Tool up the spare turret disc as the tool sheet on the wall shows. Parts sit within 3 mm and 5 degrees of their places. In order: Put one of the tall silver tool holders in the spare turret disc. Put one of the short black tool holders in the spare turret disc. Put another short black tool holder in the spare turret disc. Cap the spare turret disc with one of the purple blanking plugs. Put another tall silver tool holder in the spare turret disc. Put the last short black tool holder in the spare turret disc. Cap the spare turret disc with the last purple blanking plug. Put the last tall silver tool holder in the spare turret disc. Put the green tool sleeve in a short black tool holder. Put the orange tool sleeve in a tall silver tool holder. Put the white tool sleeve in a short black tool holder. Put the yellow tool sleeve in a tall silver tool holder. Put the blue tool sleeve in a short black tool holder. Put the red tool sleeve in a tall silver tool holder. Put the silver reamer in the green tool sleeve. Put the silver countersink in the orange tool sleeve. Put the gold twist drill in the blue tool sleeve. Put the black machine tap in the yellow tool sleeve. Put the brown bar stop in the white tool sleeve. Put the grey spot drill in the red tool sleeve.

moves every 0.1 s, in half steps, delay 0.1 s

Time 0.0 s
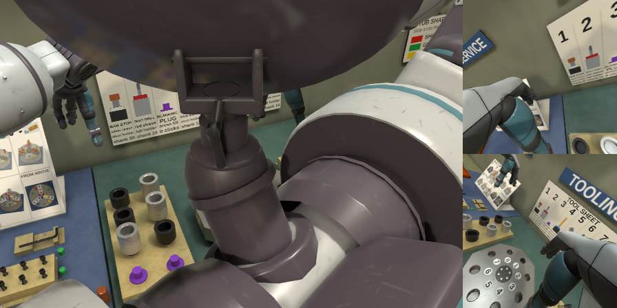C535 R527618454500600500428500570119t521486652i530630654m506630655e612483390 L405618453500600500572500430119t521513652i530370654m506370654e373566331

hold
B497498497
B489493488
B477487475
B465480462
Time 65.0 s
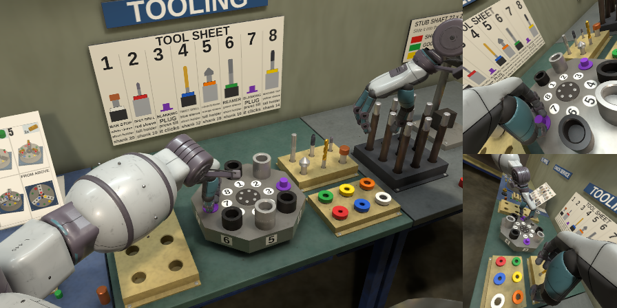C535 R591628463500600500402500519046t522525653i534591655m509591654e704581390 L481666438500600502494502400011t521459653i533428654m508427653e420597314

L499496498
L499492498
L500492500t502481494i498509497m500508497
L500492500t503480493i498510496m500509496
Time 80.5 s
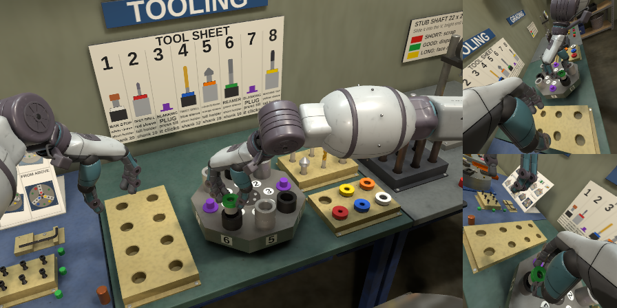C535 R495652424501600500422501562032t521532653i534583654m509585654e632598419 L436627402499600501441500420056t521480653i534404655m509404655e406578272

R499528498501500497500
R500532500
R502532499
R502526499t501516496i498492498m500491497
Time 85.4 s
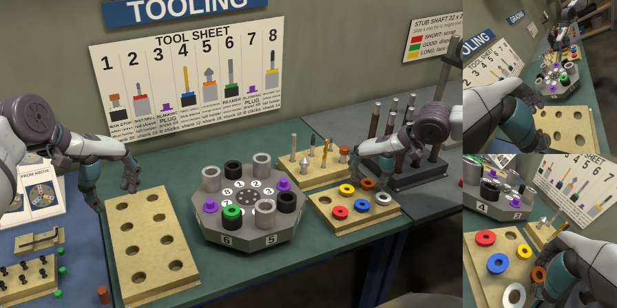C535 R593677467501600500422501562037t521529653i534586655m509587655e704592388 L436626402499600501441500420056t521480653i534404655m509404655e406578272

Rt501517496i499494498m500491497
hold
Ri500494499m500492498
R500498500
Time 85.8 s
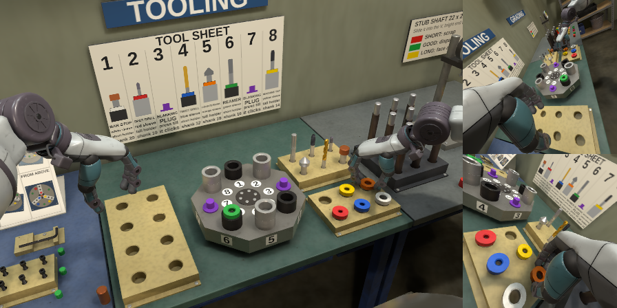C535 R593677467501600500422501562034t522531653i533585654m509585654e704592388 L436626402499600501441500420056t521480653i534404655m509404655e406578272

R500492500
R500486500
R500474500t501516497i499493499m499491497
R497460499t501518496i499492498m499489497e504480500
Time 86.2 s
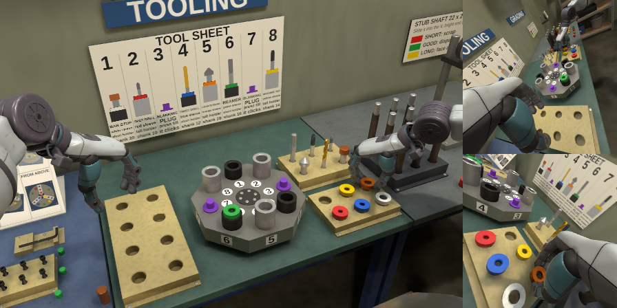C535 R593676467501600500422501562034t522532653i534585654m509586655e704592388 L436627402499600500441500420056t521480653i534404655m509404655e406578272

R494438496t501516496i499493498m500490497
R484422491t501518496i499492498
R463418480t502521495i499491498m500489496
R441424466t502522494m499488495
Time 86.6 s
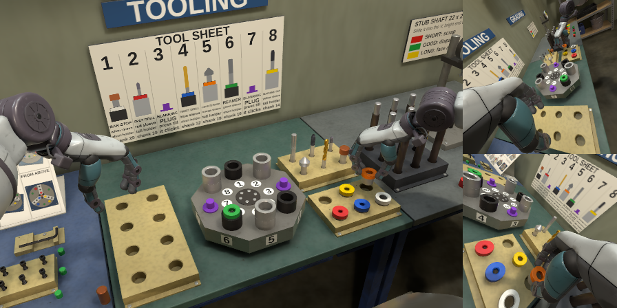C535 R591663466501600500422501562033t522532653i534584654m509585655e705587388 L436626402499600501441500420056t521480653i534404655m509404655e406578272

R422442456
R412456451m499488496e463496533
R407472449e456498537
R404478448e451504540
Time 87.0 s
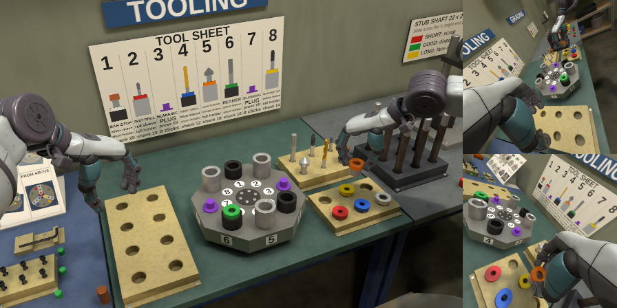C535 R574652457501600500422501562033t522532653i534584654m509585655e698586395 L436626402499600500441500420056t521480653i534404655m509404655e406578272

R403482446e445510542
R403482446e441512541
R405482445e436512541
R406482447e434506541
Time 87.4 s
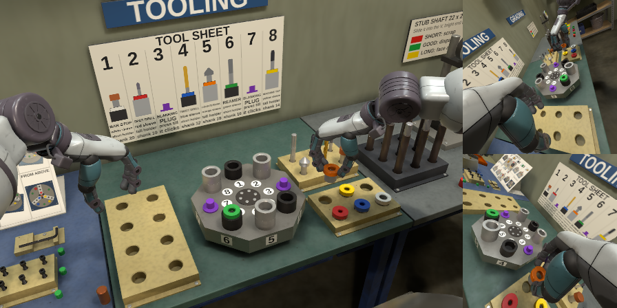C535 R555648446501600500422501562033t522532653i534584654m509585655e686589403 L436626402499600500441500420056t521480653i534404655m509404655e406578272

R406482447e426506542
R403482446e419510540
R403480446e414510538
R405484445e413506536
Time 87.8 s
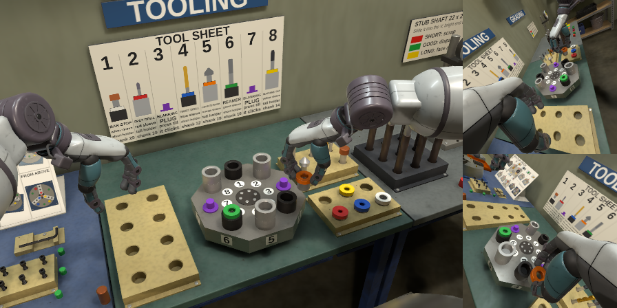C535 R535645435502600500422501562033t522532653i534584654m509585655e669591411 L436626402499600501441500420056t521480653i534404655m509404655e406578272

R411488450e414506532
R418492456t501521494i498490497e418506526
R444506469e448510515
R472516483e472512506
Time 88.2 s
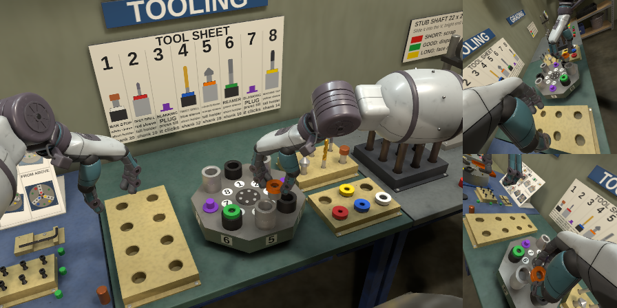C535 R517643425502600500422501562033t522532653i534584654m509585655e653592416 L436626402499600500441500420056t521480653i534404655m509404655e406578272

R493514494e494510500
Re500504500
hold
hold
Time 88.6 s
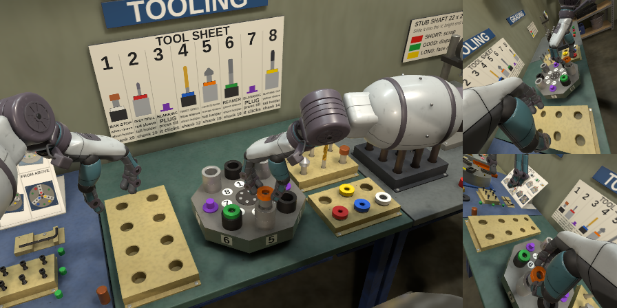C535 R516645423501600500422501562033t522532653i534584654m508585655e652593417 L436626402499600501441500420056t521480653i534404655m509404655e406578272

R498506501498500501500
R501518502
R501530502
R503532501
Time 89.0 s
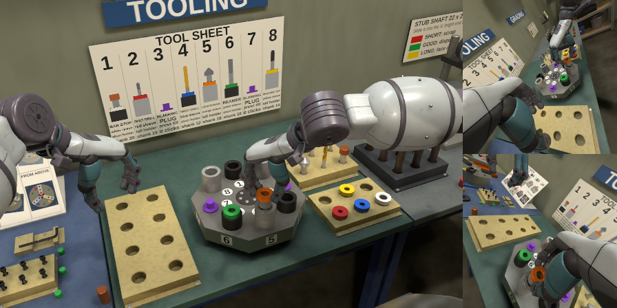C535 R515648423501600499422501562033t522532653i534584654m508585655e652595416 L436627402499600501441500420056t521480653i534404655m509404655e406578272

R500530500
R500526500t501516496i499493498m500491497
R499516498t500505499i500498500m500497499e502500499
R502508499t500501500i500501500m500501500e500496500
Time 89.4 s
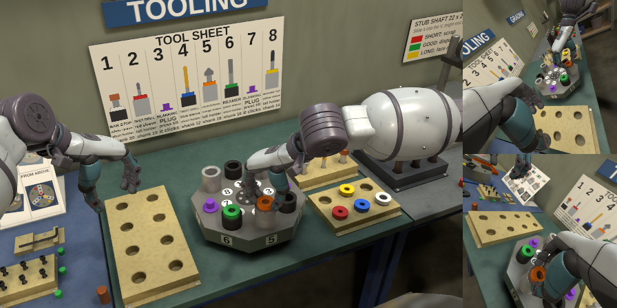C535 R515653423501600500422501562033t522531653i534584654m508585654e652598415 L436626402499600501441500420056t521480653i534404655m509404655e406578272

R500508500t500501500
Rt500500499i500501500m500502501
Ri500501500
Rt500499500i500503500m500505502
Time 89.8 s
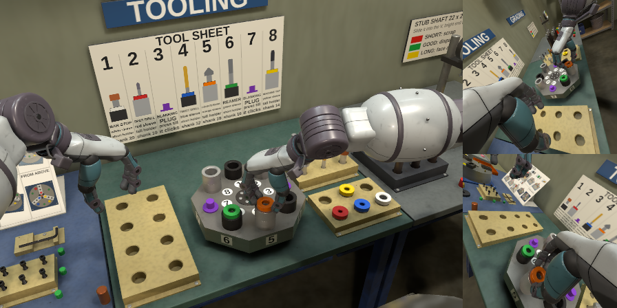C535 R515654423501600500422500562037t522528653i534586654m508585653e652597415 L436626402499600501441500420056t521480653i534404655m509404655e406578272

Rt500497500i500504500m500508502
Ri500502500m500509502
R503490501m500510502
R505468502
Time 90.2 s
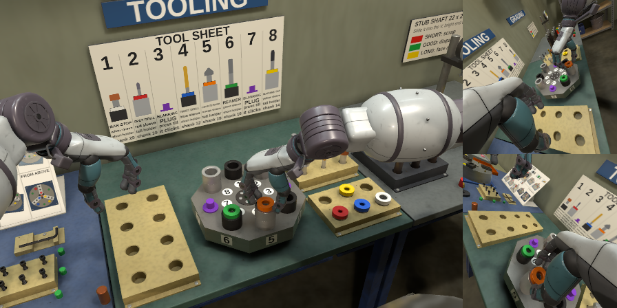C535 R516654423501600500422501562045t521526653i534589654m508593655e652597416 L436627402499600501441500420056t521480653i534404655m509404655e406578272

R527448509i500501500m500499499
R557452517
R587476528i500502500m501497499e585470477
R602504533
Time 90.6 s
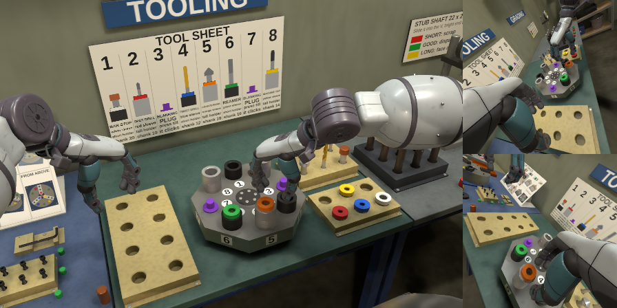C535 R526645427501600500422501562045t522525653i534590654m509592654e663592413 L436626402499600501441500420056t521480653i534404655m509404655e406578272

R607524535m500499500
R606532533
R604530534e595490450
R604530534
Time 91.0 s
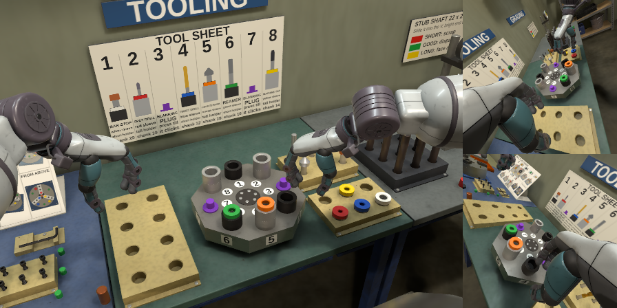C535 R548651434501600500422501562045t522525653i534591654m509591654e683591404 L436627402499600501441500420056t521480653i534404655m509404655e406578272

R604530534
R604532534
R605532536
R605532536e565482446
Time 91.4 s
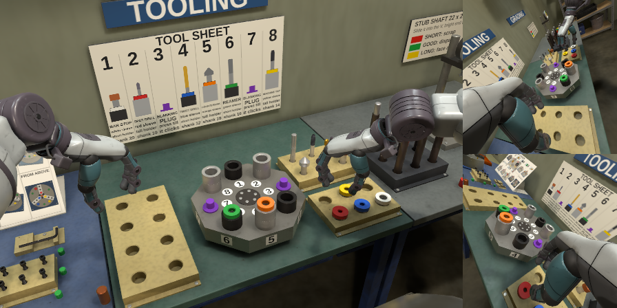C535 R569657441501600499422501562045t522525653i534591654m509591654e700589393 L436626402499600501441500420056t521480653i534404655m509404655e406578272

R604532534e560476448
R604530532
R601534531
R592538530
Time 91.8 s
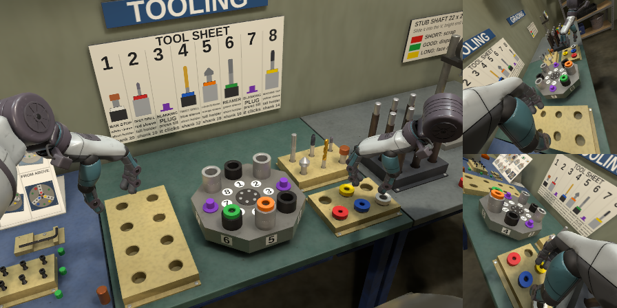C535 R590663448501600499422501562045t522525653i534591654m509591654e712585382 L436626402499600501441500420056t521480653i534404655m509404655e406578272

R563540521
R529536510
R507524502
hold
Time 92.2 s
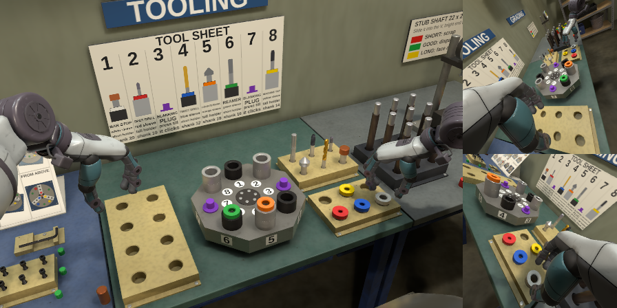C535 R599671451501600499422501562045t522525653i534591654m509591654e714586379 L436626402499600501441500420056t521480653i534404655m509404655e406578272

R498500501502500499500
R500500500
hold
R500502500
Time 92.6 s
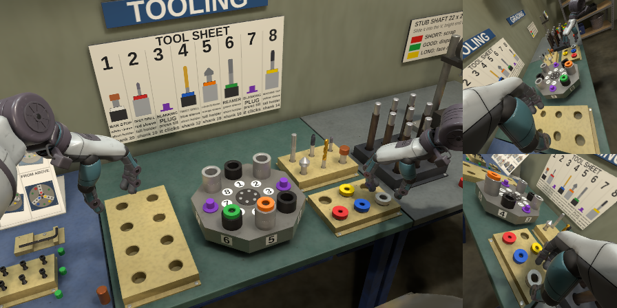C535 R599671451501600500422501562045t522525653i534591654m509591654e715586378 L436626402499600501441500420056t521480653i534404655m509404655e406578272

R500512500
R499526498
R499532498499500498500t500503500i500497500m500496500
R500530500t500504500i500496500
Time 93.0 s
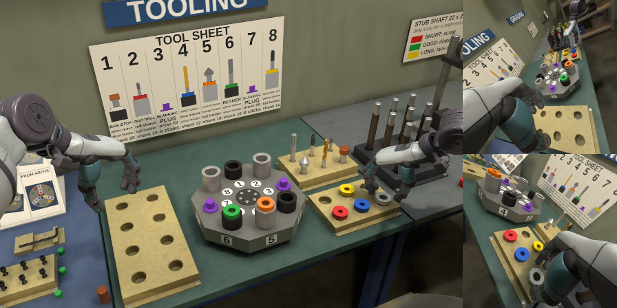C535 R599675451501600499422501562044t522526653i534590654m509590654e714587379 L436626402499600501441500420056t521480653i534404655m509404655e406578272

R501518502m500496500
Rt500503500i500496500m500496500
Rt500503500m500496500
R499500498t500498500i500501500m501500500
Rt500506499i499499500m500498499
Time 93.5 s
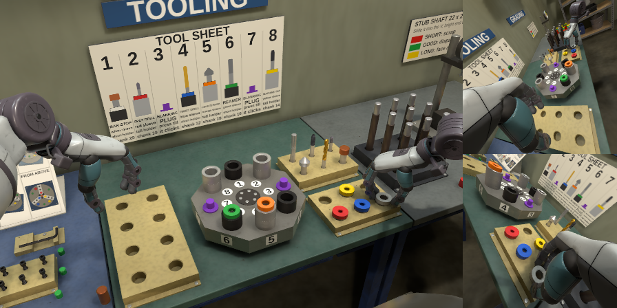C535 R599677451502600499422502562036t522529653i534586654m509586655e713588379 L436626402499600501441500420056t521480653i534404655m509404655e406578272

Rt501515497i499494499m500494498
Rt502523495i499489498m499489497
Rt501520495
Rt501522494i499488497m500488496
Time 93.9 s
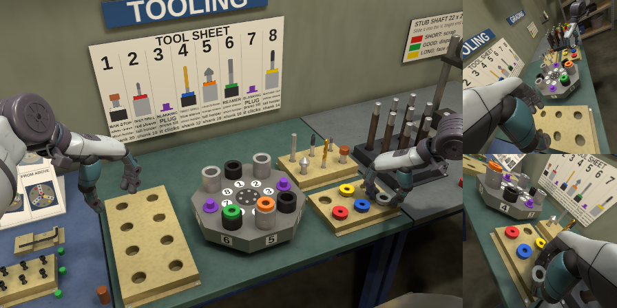C535 R599677451502600499422502562033t522532653i534585654m509585654e713588379 L436626402499600501441500420056t521480653i534404655m509404655e406578272

R500494500m500488496
R500488500
R500476500
R500464500
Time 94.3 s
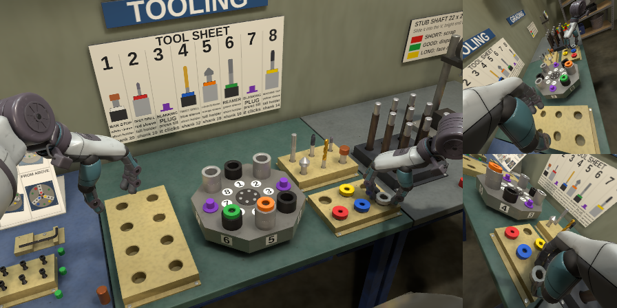C535 R599676451502600499422502562033t521532653i534585654m509585654e714588379 L436627402499600500441500420056t521480653i534404655m509404655e406578272

R492444501
R482426504e496478508
R459422509
R433426514
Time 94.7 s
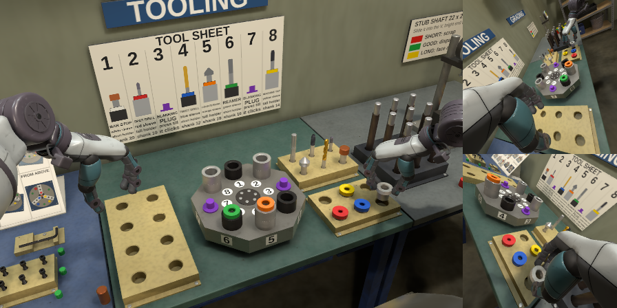C535 R597664452502600500422502562033t521532653i534585654m509585654e713584381 L436626402499600501441500420056t521480653i534404655m509404655e406578272

R409444519
R400456524
R396468523e425508568
R396472523e422504565
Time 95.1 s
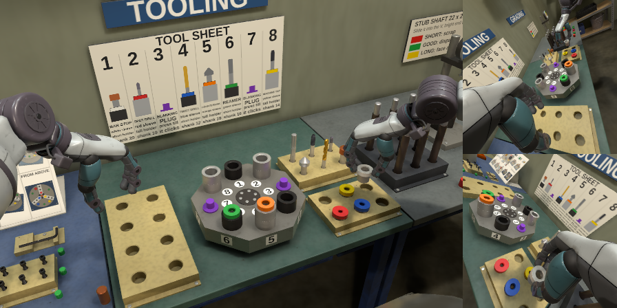C535 R578653456502600499422502562033t521532653i534585654m509585654e700586393 L436627402499600500441500420056t521480653i534404655m509404655e406578272

R393472522e418504562
R395474522e413504560
R393474522
R393474522
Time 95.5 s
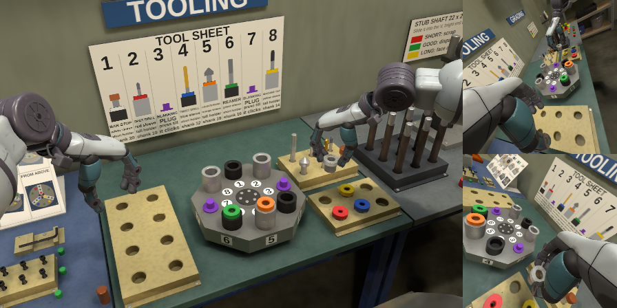C535 R556648460502600499422502562033t521532653i534585654m509585654e682587406 L436627402499600500441500420056t521480653i534404655m509404655e406578272

R396472523
R396472523e407496543
R395472522e406490539
R393472522501498502500e402492534
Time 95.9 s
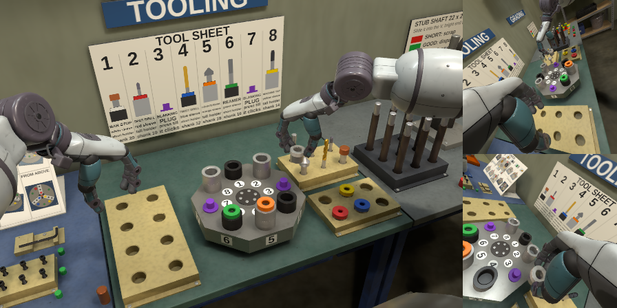C535 R534643465502600499422502562033t521532653i534585654m509585654e662586415 L436627402499600500441500420056t521480653i534404655m509404655e406578272

R393476522t503522494e400492530
R396480523
R396494523
R398508523
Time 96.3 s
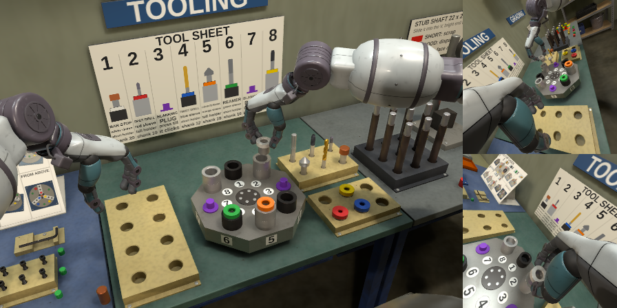C535 R513638469502600499421503561033t522531653i534585654m509585654e640586420 L436627402499600500441500420056t521480653i534404655m509404655e406578272

R415542518
R441566513e440530499
R471568508e469528497
R491546503e490520497
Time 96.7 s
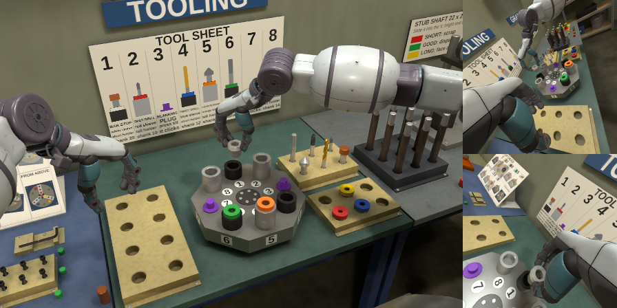C535 R496647472502600499421503561033t522531653i534585654m509585654e625590420 L435627402499600500441500420056t521480653i534404655m509404655e406578272

R502528499e501514497
hold
hold
hold
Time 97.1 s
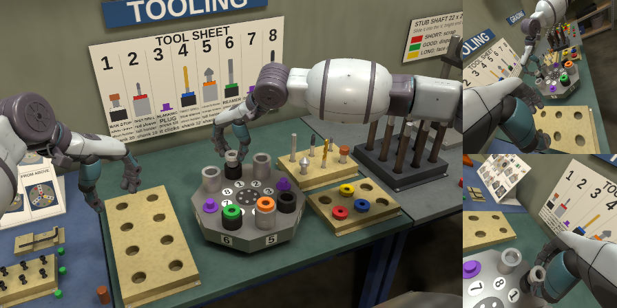C535 R496652473502600500421502561033t522531653i534585654m509585654e626592420 L436626402499600501441500420056t521480653i534404655m509404655e406578272

R503508503
R504514505502500499500
R504524505
R501528502
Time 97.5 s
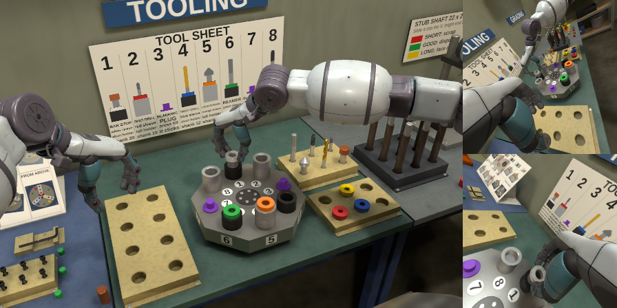C535 R496654473502600500421501561033t522531653i534585654m509585654e626593420 L436627402499600501441500420056t521480653i534404655m509404655e406578272

R500530500
R500524500t501517496i499492498m500492497
R500514500t500506499i499497499m500497499
R502508499t500499500i500501500m500501500
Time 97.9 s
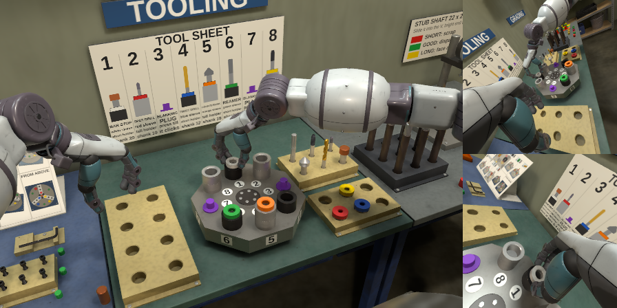C535 R496659474502600500421501561033t522531653i534585654m509584654e625596419 L436626402499600501441500420056t521480653i534404655m509404655e406578272

hold
Ri500501500m500502501
Rt500500499i500501500m500502501
Rt500498500i500503500m500505501
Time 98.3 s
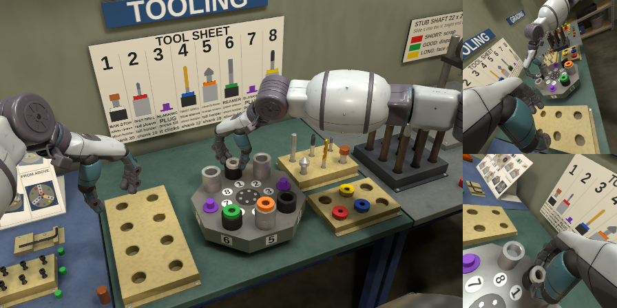C535 R496660474502600501421501561037t522529653i534586654m509585653e625596419 L436626402499600501441500420056t521480653i534404655m509404655e406578272

Rt500497500i500504500m500507501
R500504500i500502500m500507501
R500484500t500499500i500501500m500507502
R504460499e508474505
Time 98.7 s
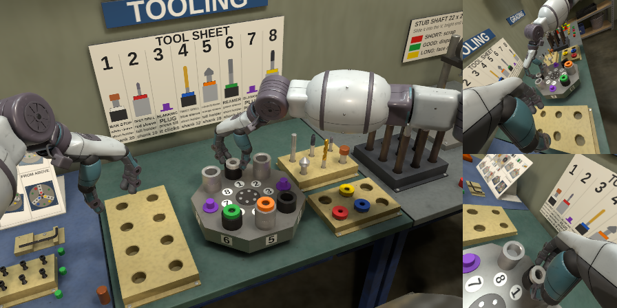C535 R497660473502600501421501561044t522526653i534590654m509591654e625596419 L436626402499600501441500420056t521480653i534404655m509404655e406578272

R526436495i500501500m500499500e532464505
R553432489t499499500e558464502
R584450486e586476496
R605476483498498501500e604490487
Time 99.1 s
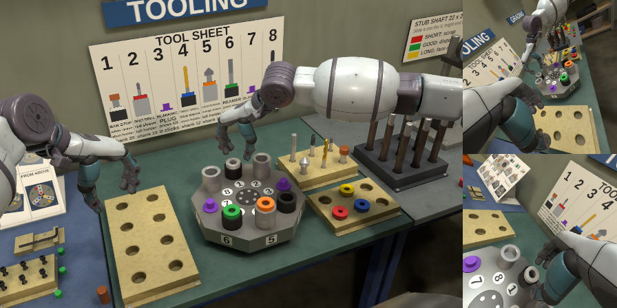C535 R503648472502600501421501561045t522526653i534590654m509591654e636589420 L436626402499600501441500420056t521480653i534404655m509404655e406578272

R615502483498496501500e612498480
R615508483
R614516479497496499500
R614514479497496499500
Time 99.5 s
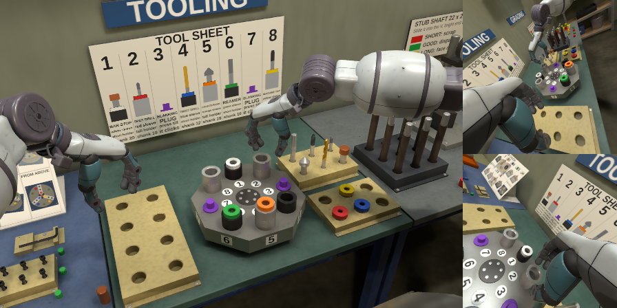C535 R526647469501600501420500560045t521525653i534591654m509591654e659589415 L436627402499600501441500420056t521480653i534404655m509404655e406578272

R615516481499496498500e603496460
R615516481499496498500e601492456
R615516481497496499500e597492451
R615522481497496499500e592492449
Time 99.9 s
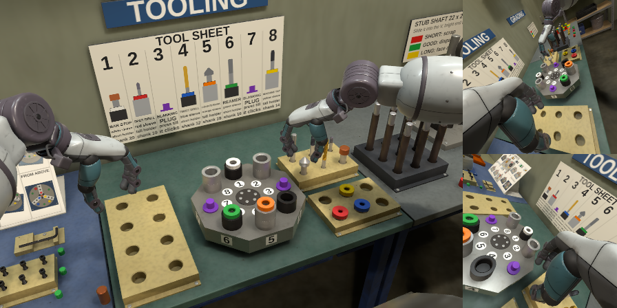C535 R550650465501600501418501557045t521525653i534591654m509591654e680589406 L436627402499600501441500420056t521480653i534404655m509404655e406578272

R609532483
R600548482497498499500
R578566486
R555580493500498500500
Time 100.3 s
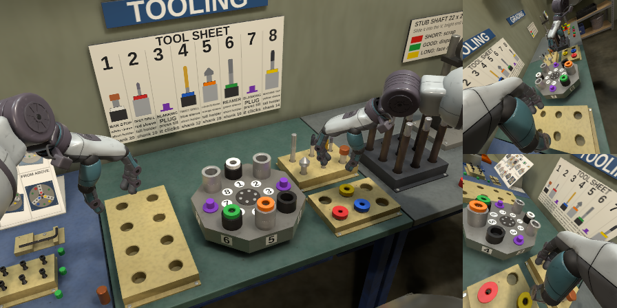C535 R571657462502600500417501556045t521525653i534591654m509591654e696589396 L436626402499600501441500420056t521480653i534404655m509404655e406578272

R528570496
R511546500
R500522500
hold
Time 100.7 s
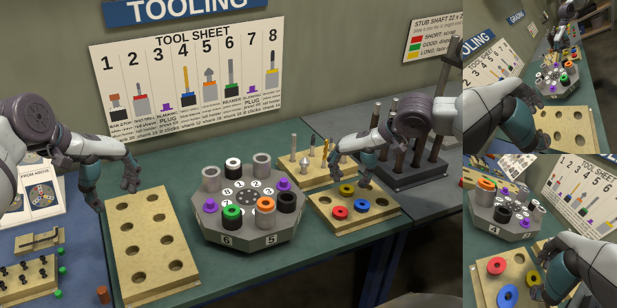C535 R577670461501600500417501555045t521525653i534591654m509591654e698593394 L436626402499600501441500420056t521480653i534404655m509404655e406578272

hold
hold
R501514502498498501500e495498504
R499530503t500501500i500499500m500498500
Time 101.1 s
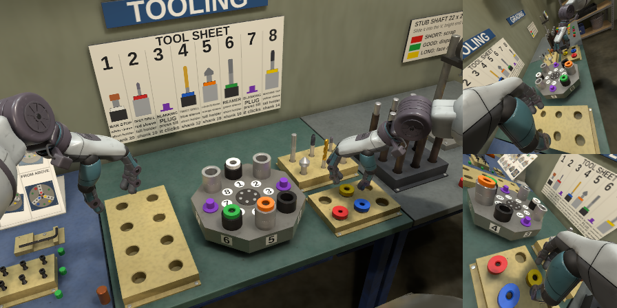C535 R577671461501600500416501555045t521525653i534591654m509591654e697593394 L436626402499600501441500420056t521480653i534404655m509404655e406578272

R499534503t500504500i500496500m500495500
R500530500
R500514500t500504500i500496500m500495500
Rt500503500i500496500m500501500
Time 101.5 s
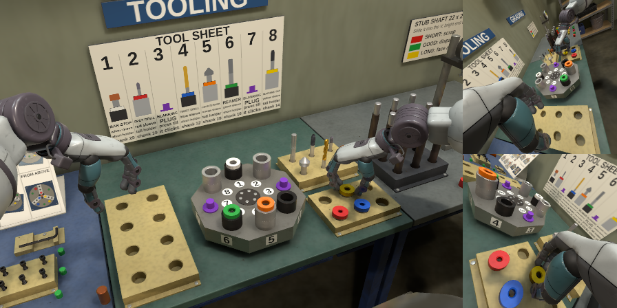C535 R577677461501600499416501555037t521529653i534587654m509586654e696594394 L436627402499600500441500420056t521480653i534404655m509404655e406578272

R500500500t500499500i500496500m500501500
Rt500503499i499499499m500497499
Rt501512498i499495499m500492498
Rt501513498
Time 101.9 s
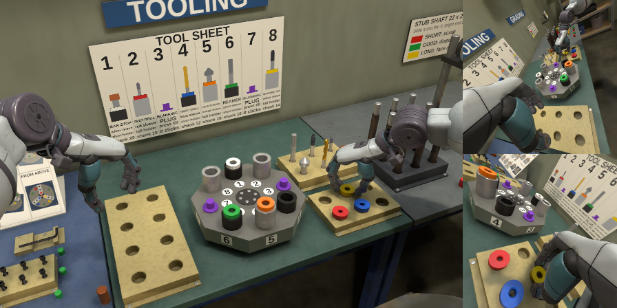C535 R577677461501600500416501555035t521530653i534585654m509585654e696595394 L436626402499600501441500420056t521480653i534404655m509404655e406578272

Rt501514497i499494499m500494498
Rt501514497i499493499m499493498
R500498500t501516496i499492498m499491497
R500492500
